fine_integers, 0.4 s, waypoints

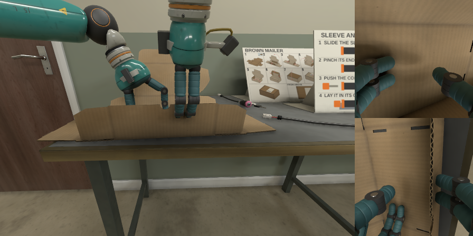R 463 -36 879, 38 2 -93, -92 -2 -38, 47, tips 0 -31 145, 12 33 147, -12 33 146. L 537 33 832, 2 -46 -89, 2 -89 46, 44, tips 0 31 146, 12 -30 147, -12 -30 146. Base. Head -4 20. Camera 185 -7 943, 94 -6 -34, -7 -100 0
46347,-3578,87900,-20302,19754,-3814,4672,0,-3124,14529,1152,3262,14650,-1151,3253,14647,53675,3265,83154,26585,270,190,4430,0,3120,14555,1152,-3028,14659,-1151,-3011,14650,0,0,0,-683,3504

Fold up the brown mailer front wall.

51109,-3502,85779,-20299,19777,-3781,2993,0,-3104,14526,1152,2642,14572,-1151,2565,14615,53749,3503,81417,26557,276,86,6448,0,3079,14540,1151,-5046,14853,-1152,-4983,14852,16,-14,0,-680,3504
